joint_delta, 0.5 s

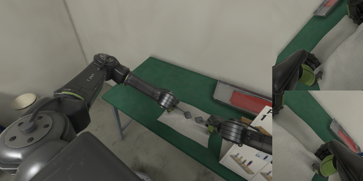R joints 91 29 -122 102 37 -54 91, 519 -103 15, 3 -6 -100, 99 15 2, 22, tips 15 31 123, 21 67 125, 4 67 125, -13 65 121, -28 67 109. L joints 81 34 -109 105 35 -64 85, 507 110 15, 2 6 -100, -99 10 -1, 13, tips 16 -35 122, 21 -69 125, 4 -58 124, -12 -60 122, -28 -62 109. Torso joints 464. Base. Camera 88 48 583, 55 41 -73, 60 -80 0

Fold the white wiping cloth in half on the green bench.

R501500501499504501497515t500488502i500505500m500502500r500505500l500505500 L500500501500501500498502t500505502i500504500m500500500r500503500l500503500 B500500500
